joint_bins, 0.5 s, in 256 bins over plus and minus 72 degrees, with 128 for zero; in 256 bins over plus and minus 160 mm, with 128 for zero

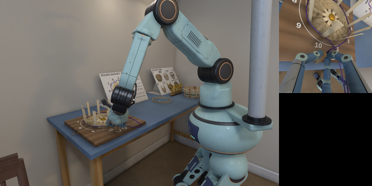R joints -23 40 111 114 -51 50, 457 19 865, 20 -64 -74, -89 -43 13, 8, tips 0 -16 146, 8 7 145, -3 8 143. Torso joints 283. Base. Camera 349 749 1198, -1 -97 -23, -100 1 0

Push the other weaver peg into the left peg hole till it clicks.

117 154 109 123 80 147 37 128 128 128 128 128 128 128 128 128 128 128 128 128
